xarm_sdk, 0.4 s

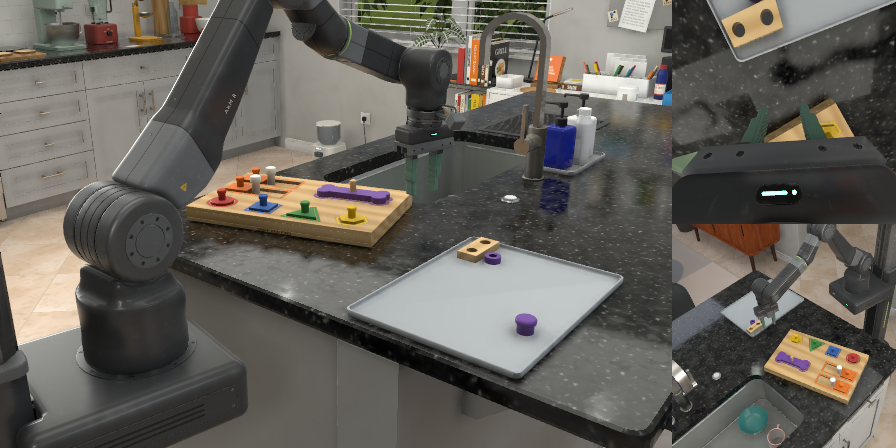R 675 64 115, 0 1 -100, -100 2 0, 44. Base. Camera -248 -881 531, 56 75 -35, 80 -60 -1
arm.set_servo_cartesian([675.1, 64.3, 115.1, 179.9, 0.4, -91.0])
arm.set_gripper_position(342)
base.move(0.0, 0.0, 0.0)

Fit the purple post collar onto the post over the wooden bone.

arm.set_servo_cartesian([693.5, -32.6, 107.4, 179.9, -0.2, -85.8])
base.move(0.0, 0.1, 0.0)
